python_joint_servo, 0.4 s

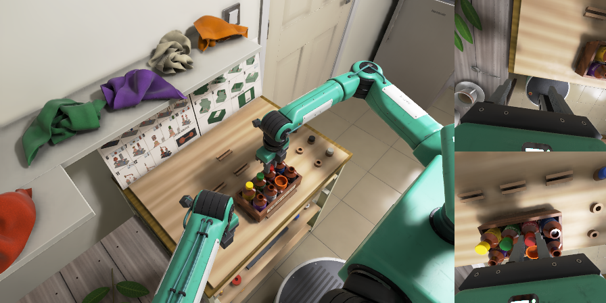R joints 92 23 -90 107 -88 90 -96, 506 -20 124, 0 -1 -100, 0 -100 1, 24. L joints 133 68 -124 133 106 -85 60, 405 305 184, 0 0 -100, 1 -100 0, 80. Torso joints 555. Base. Camera 163 466 953, 47 -40 -79, -68 -74 -3
right.servo_j([1.610, 0.395, -1.571, 1.861, -1.532, 1.579, -1.679])
right.gripper.move(0.024)
left.servo_j([2.317, 1.179, -2.161, 2.314, 1.844, -1.477, 1.047])
left.gripper.move(0.080)
torso.move(0.555)
base.move(0.000, 0.000, 0.000)

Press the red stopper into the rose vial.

right.servo_j([1.618, 0.395, -1.565, 1.861, -1.518, 1.589, -1.680])
right.gripper.move(0.012)
left.servo_j([2.321, 1.180, -2.158, 2.315, 1.848, -1.481, 1.048])
torso.move(0.554)
